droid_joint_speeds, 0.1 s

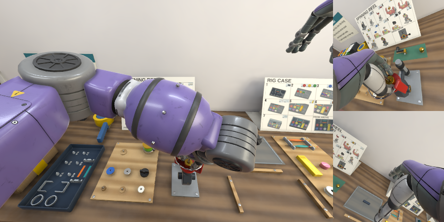R joints 136 58 -63 88 -100 101 -153, 530 -325 459, 0 0 -100, 100 0 0, 96, tips 15 -12 123, 21 106 124, 4 106 125, -13 107 122. L joints 127 4 -102 112 70 -103 138, 423 -53 162, 0 -1 -100, -86 -51 0, 23, tips 14 -28 124, 24 -66 125, 6 -66 125, -10 -43 56. Torso joints 417. Base. Head 3 34. Camera 180 4 516, 82 4 -57, 5 -100 0

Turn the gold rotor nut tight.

[-0.04, 0.02, -0.01, 0.03, 0.00, -0.03, 0.02, 0.00, 0.000, 0.000, 0.000, 0.000, 0.000, 0.000, 0.000, 0.000, 0.000, 0.000, 0.000, 0.000, -0.08, -0.23, -0.02, -0.46, 0.42, -0.24, 0.67, 0.78, 0.000, 0.000, 0.000, 0.000, 0.000, 0.000, 0.000, 0.000, 0.000, 0.000, 0.010, 0.050, 0.012, 0.000, 0.000, 0.00, 0.00, 0.00]
